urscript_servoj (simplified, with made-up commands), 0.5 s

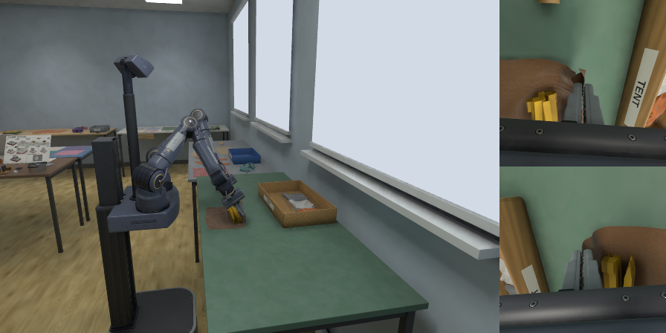R joints -53 68 -64 120 -58 -30 -6, 504 -163 73, 54 1 -84, -84 0 -54, 2. L joints -8 48 13 116 -111 37 25, 500 77 80, 54 0 -84, 84 1 54, 2. Torso joints 596. Base. Camera 260 -1587 688, 19 95 -25, 98 -19 0
right: servoj([-0.9186, 1.1944, -1.1086, 2.0942, -1.0069, -0.5292, -0.1116])
right: rq_move(250)
left: servoj([-0.1411, 0.8406, 0.2272, 2.0306, -1.9389, 0.6482, 0.4352])
left: rq_move(250)
set_torso([0.596])
set_base([0.000, 0.000, 0.0000])

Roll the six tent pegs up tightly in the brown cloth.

right: servoj([-0.9924, 1.3433, -1.1715, 2.2097, -0.6629, -0.7245, -0.2985])
left: servoj([-0.1348, 0.8688, 0.2526, 2.1490, -2.2269, 0.8089, 0.7265])
left: rq_move(245)
